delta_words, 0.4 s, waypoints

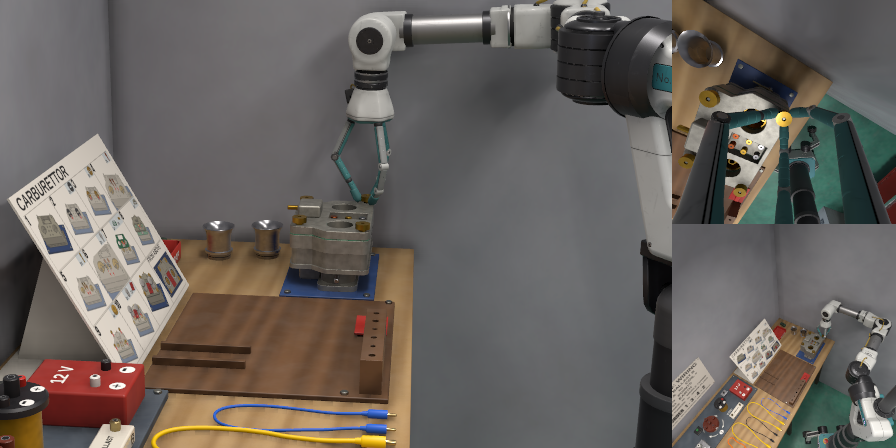R 69 525 1976, 0 100 4, 100 0 -9, 19, tips 0 -16 199, 14 8 199, -13 8 199. Base. Camera 644, 1 28 96, 100 -2 0

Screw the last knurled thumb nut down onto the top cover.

R left 1 tipaway 1 cw 62 tipleft 3 close 15t500510497i485493495m514491495
